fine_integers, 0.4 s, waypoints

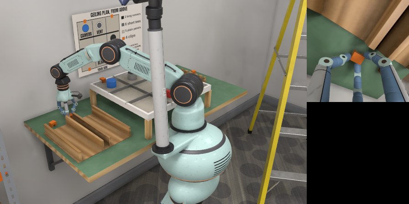R 590 263 24, -5 0 -100, -4 100 0, 28, tips 0 -28 147, 25 12 151, -10 5 146. Base. Camera -815 957 891, 64 -61 -47, -69 -73 0
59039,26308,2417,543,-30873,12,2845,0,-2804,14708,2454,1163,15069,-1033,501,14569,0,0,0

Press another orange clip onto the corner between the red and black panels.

58963,26199,3055,544,-30866,22,1291,0,-2243,14564,1493,903,14941,-133,201,14169,-2,-6,-1
